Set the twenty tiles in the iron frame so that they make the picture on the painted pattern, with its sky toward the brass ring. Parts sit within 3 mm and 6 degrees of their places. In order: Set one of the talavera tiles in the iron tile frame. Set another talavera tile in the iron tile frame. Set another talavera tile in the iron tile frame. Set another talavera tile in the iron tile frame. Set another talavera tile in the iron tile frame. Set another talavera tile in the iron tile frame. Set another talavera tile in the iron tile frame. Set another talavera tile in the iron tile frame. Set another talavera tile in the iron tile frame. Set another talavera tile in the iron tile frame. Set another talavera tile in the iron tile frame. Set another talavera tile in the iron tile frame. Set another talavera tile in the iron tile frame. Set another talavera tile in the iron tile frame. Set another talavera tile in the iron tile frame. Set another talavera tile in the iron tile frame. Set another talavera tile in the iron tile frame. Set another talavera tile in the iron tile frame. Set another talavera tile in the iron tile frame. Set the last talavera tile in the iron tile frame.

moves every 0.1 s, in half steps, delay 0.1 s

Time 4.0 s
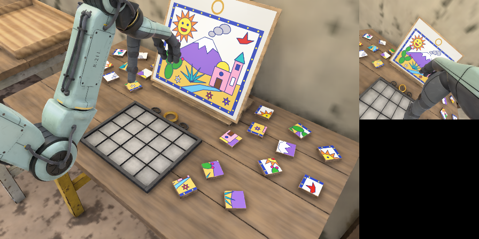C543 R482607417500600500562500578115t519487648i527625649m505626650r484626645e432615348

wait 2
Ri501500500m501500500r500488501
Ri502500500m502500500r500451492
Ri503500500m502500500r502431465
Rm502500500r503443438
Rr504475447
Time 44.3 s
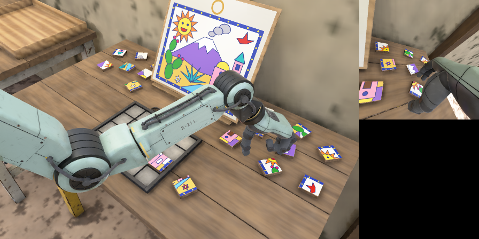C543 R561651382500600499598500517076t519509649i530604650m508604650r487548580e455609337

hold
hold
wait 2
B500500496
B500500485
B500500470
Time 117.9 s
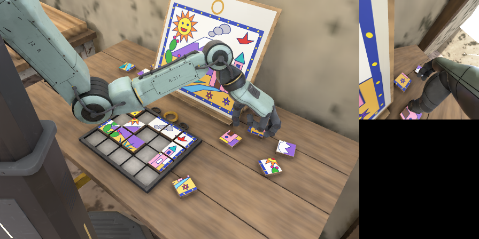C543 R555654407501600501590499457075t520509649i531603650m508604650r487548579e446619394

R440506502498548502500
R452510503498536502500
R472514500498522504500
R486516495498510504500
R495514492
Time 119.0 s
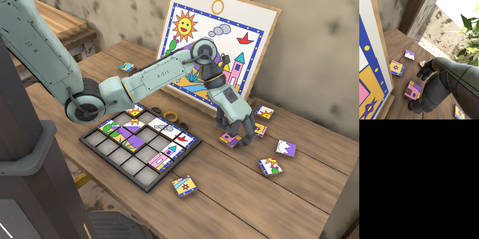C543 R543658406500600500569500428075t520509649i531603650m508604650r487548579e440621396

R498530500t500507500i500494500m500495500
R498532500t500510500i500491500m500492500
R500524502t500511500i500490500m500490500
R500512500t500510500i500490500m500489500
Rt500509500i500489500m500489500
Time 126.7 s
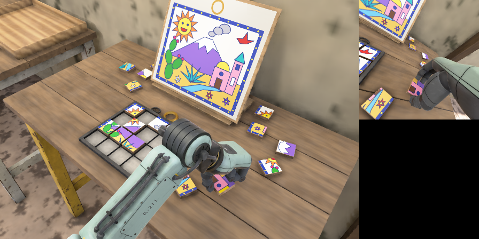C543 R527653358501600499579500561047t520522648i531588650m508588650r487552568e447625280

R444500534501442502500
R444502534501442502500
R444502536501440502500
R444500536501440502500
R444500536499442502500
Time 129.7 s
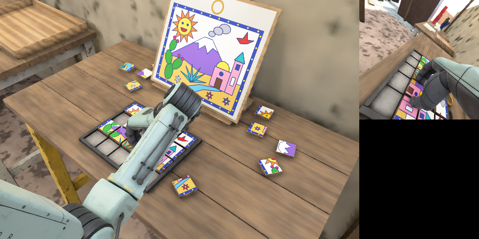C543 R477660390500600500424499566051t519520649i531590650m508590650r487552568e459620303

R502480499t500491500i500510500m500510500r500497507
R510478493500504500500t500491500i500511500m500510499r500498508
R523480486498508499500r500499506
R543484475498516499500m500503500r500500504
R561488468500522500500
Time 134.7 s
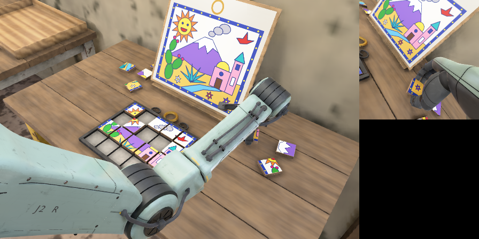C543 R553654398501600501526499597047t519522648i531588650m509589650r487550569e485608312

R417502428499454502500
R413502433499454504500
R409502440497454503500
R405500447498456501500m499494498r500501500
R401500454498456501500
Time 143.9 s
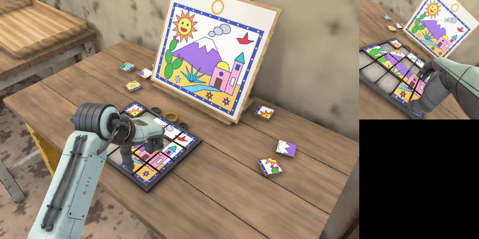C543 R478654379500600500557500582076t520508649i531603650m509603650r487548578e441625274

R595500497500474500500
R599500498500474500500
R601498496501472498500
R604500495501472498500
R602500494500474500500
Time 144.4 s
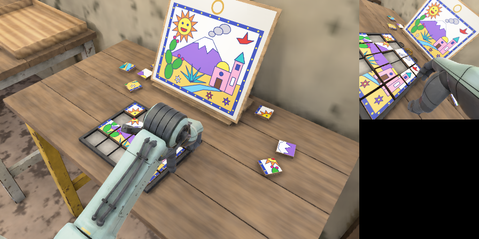C543 R505654378500600500534500594076t520508649i531603650m508604650r487548580e449624284

R601498496500474500500
R601498496501472498500
R601500496501472498500
R601500496501472498500
R601498496501472498500
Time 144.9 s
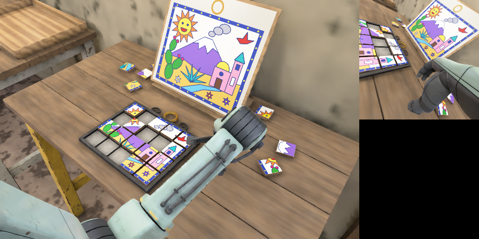C543 R533654377500600500508500600076t520508649i531603650m508604650r487548580e470619296

R595498495498474499500
R588500497498478499500
R580502498501480498500
R566504501501482498500
R549508504501486498500
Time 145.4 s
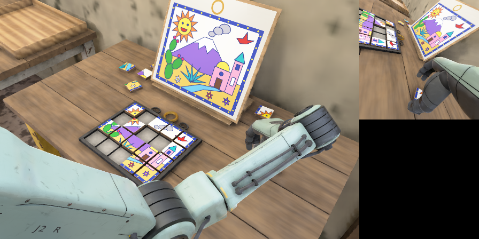C543 R559654376500600500483500599076t519508649i531603650m508604650r487548580e495604305

R529512507
R515514506501498498500
R507512506
R503508505
R501502504500500500500
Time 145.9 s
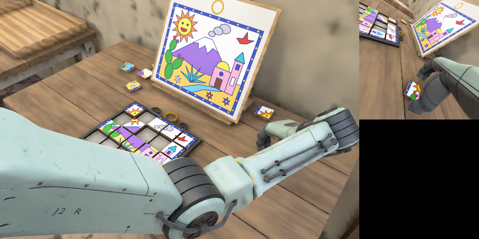C543 R567658378500600500476500597076t520508649i531603650m508604650r487548580e504596308

R499500502
hold
hold
R500516500t500504500i500496500m500497500
R502530501t500507500i500493500m500493500
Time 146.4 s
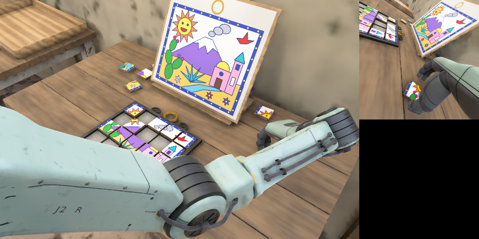C543 R567658378500600500476500597076t520509649i531603650m508604650r487548580e504596309

R502532501t500510500i500490500m500490500
R500524500t500511500i500490500m500490500
R498512499t500511500i500489500m500490500
Rt500510500i500495500
Rt500497500i500501500m500495500
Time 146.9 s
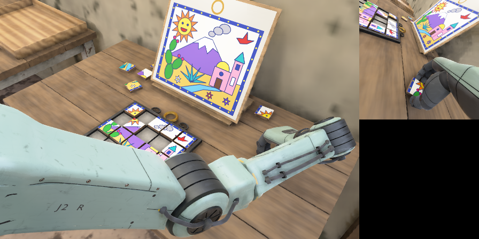C543 R567664379500600500476500597049t519521649i531589650m508590650r487548580e505595309

Rt500501499i500498499m500498499
Rt501507499i499495500m500496499r500500497
Rt501513498i499493499m500495498r500500496
Rt501513498
R498490499t501513498i500493499m500494499r500500497
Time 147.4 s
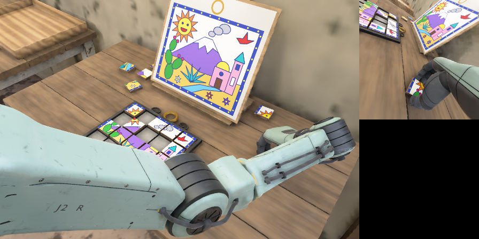C543 R567664378500600500476500597048t520522648i531588650m508589650r487548576e505595309

R498474501500502500500m500494499r500500497
R488460505500504500500r500500497
R474458509500506500500i499493499r500501497
R455464518500510500500r500501497
R438476528500514500500
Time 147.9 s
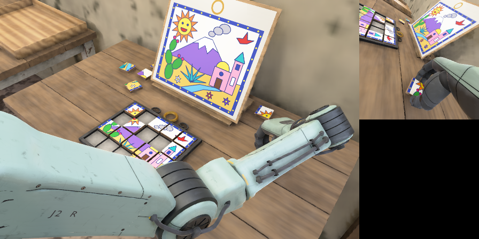C543 R563656380500600500480500598047t520522648i531588650m508589650r487549572e501599308

R421488535500518500500r500501497
R407498539499522502500
R402500542499522502500
R402500542500522500500r499502499
R402500542500524500500
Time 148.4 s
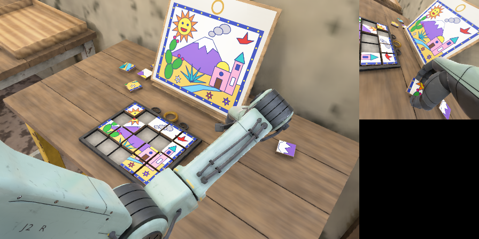C543 R540654390500600500499500600047t520522648i531588650m508589650r487550568e482611306

R400502542500524500500
R402500542500522500500
R402500542500522500500
R402500542502522501500
R402500542502522501500
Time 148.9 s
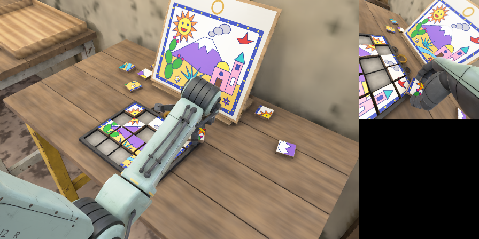C543 R512654402501600500522500598047t520522648i531588650m508589650r486552568e464618304

R402500542499522502500
R402500542499522502500
R402500542502522501500
R402500542502522501500
R402498542500522500500
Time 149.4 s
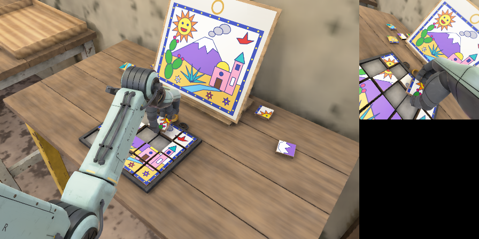C543 R485654414500600500543500590047t520522648i531588650m508589650r486552568e452620305

R402498542500524500500
R402500542500524500500
R407502541500522500500
R425504536502518501500
R447508526501512502500
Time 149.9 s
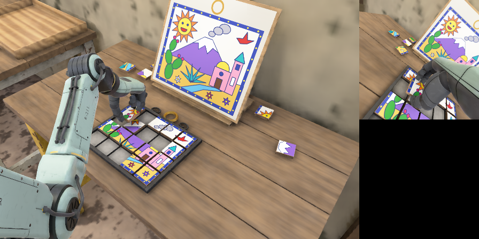C543 R459654426501600500561500579047t520522648i531588650m508588650r486552568e443617314

R473512515499508502500
R493512510
R503512505
R506510502
R504506499
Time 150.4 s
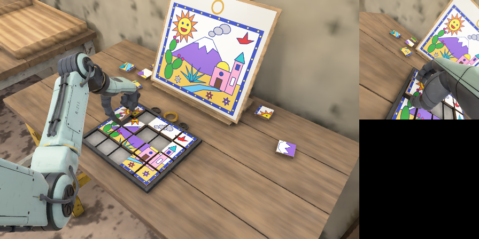C543 R454657429500600500565500576047t520522648i531588650m508589650r486552568e440615318

hold
hold
hold
R500504500t500506499i500496499m500497499
R499508498t500499500i500499500m500499500
R499508498i500501500m500501500
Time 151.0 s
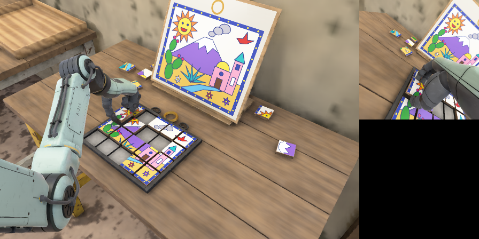C543 R455659429500600500565500576048t520521648i531588650m508589650r486552568e440615318

R500506500
Rt501500500i500502500m500502500
R500498500t500499500
R501486498t500496500i500506500m500505500r500499501
R501474496t500492500i500509500m500509500r500498505
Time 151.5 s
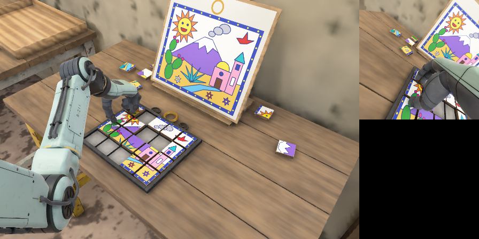C543 R455659429500600500565500576052t520519648i531590650m508591650r486552568e440615318

R506470487t500490500i500511500m500511500r501497508
R509474476t500492500i500508500m500508500r501497508
R517480457t500496500r500499506
R524484440r500500504
R526492433
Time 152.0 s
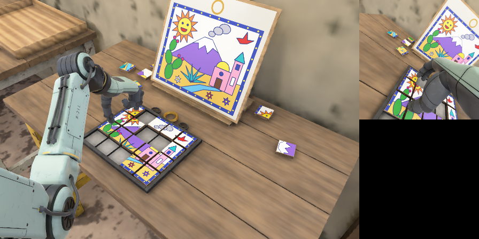C543 R458652421500600501565500576075t520509648i531603650m508603650r486548578e441617314

R525498436
R520500452
R511502468498500499500
R504502485
hold
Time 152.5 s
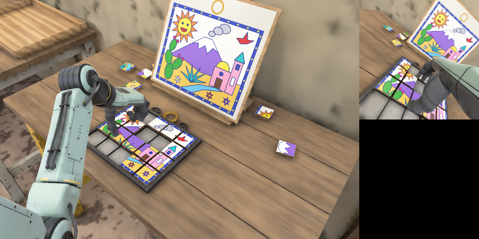C543 R463652408500600500565500576076t520508648i531603650m508603650r487549579e442622301

hold
B501500499
B507500493
B518500483
B531499471
R500504506 B542499461
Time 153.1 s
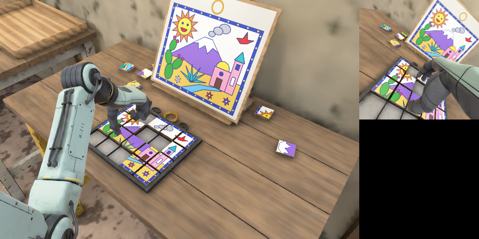C543 R465651410500600500567500574076t520508648i531603650m508603650r487549579e442622304

R502504507 B549498455
B552498451
B552498452
B548498455
B540498462
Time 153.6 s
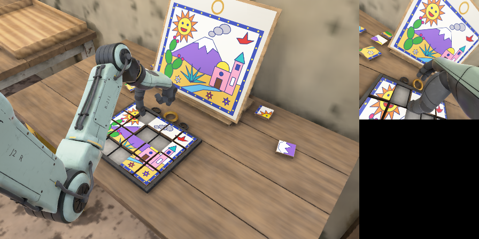C543 R484652431500600500579500562076t520508648i531603650m508603650r487549579e444622330

B530499472
B518499485
R496496496 B506500492
B500500489
B499500479
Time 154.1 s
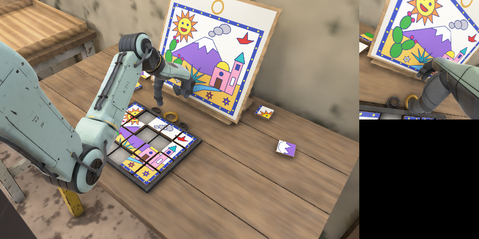C543 R496652441500600500584500554076t520508648i531603650m508603650r487549579e446622343

R504500498 B500500475
B500500483
R500502502
hold
hold
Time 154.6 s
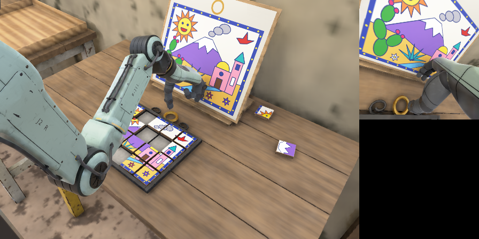C543 R505652437500600500587500549076t520508648i531603650m508603650r487549579e449622342

hold
hold
R513502491t500503500i500498500m500498500
R525500476500498500500t500506500i500495500m500495500
R540500463500496500500t500506500m500495500
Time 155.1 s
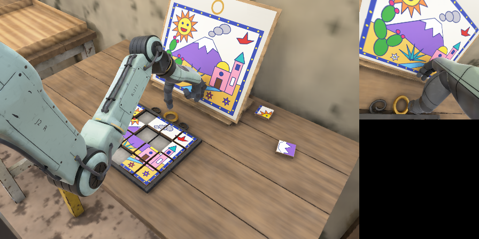C543 R506652436500600500587500549075t520509648i531603650m508603650r487549579e449622342

R557502450500496500500t500505500i500495500m500495500
R571502442500496500500t500504500i500498500m500498499
R580502437500496500500t500513499i499494499m500494498r500500498
R586504435t500501500i500499500m500499500r500500501
R588504434500498498500r500500501
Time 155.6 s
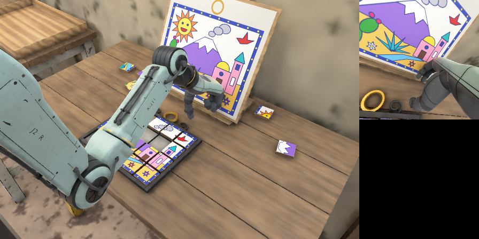C543 R522652422499600500585501553057t520519648i531595650m508595649r487549579e452623336

R592502440500494498500
R595502454500492498500
R597502488500484500500
R598502524500476500500
R590502555500474498500
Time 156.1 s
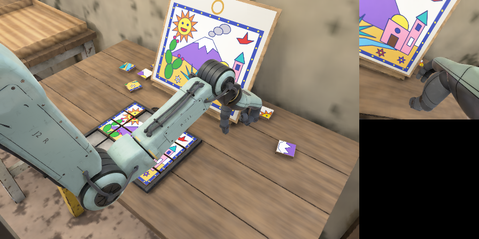C543 R548653409499600500580501560059t520517648i531596650m508595650r487549580e462621337

R579502573500476498500
R567500578500478498500
R557500577502478498500
R545502571502478498500
R536506564502480498500
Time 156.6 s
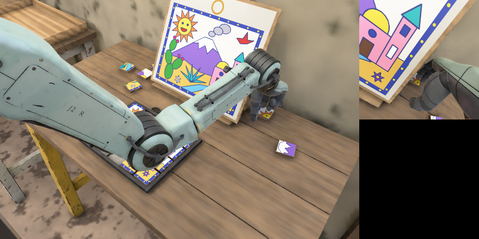C543 R569654427499600499564501577059t520517648i531596650m508596650r487549580e485608351

R525510549502486498500
R514514529
R507514516502498498500
R504512508
R502508504
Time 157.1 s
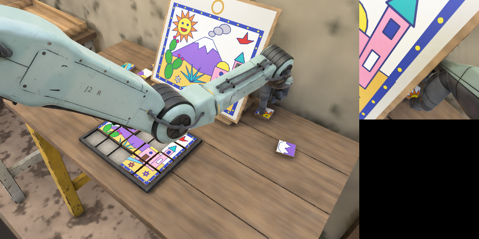C543 R577657438499600500555501583059t520517648i531596650m508596650r487549580e495598359

R500504502
hold
hold
R498498498
R501492484500498500500t500496500i500504500m500504500
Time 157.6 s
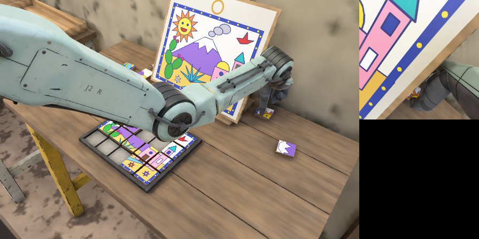C543 R577658438500600500555500583059t520517648i531596650m508596650r487549580e495598359

R504486468500496500500t500493500i500507500m500507500
R507484447500496500500t500492500i500507500m500507500
R508486427500494500500t500495500
R508490407500492502500
R511492395500490502500
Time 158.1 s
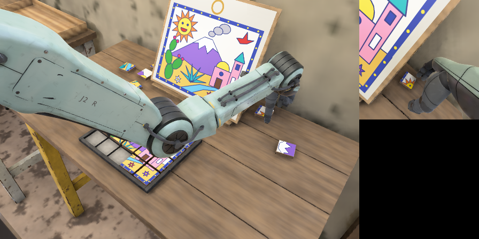C543 R578655425501600500552499586075t520509648i531603650m508603650r487549580e494602353

R513496391500490502500
R513502395498490502500
R513506413498492502500
R514508437498494500500
R512512465498496500500
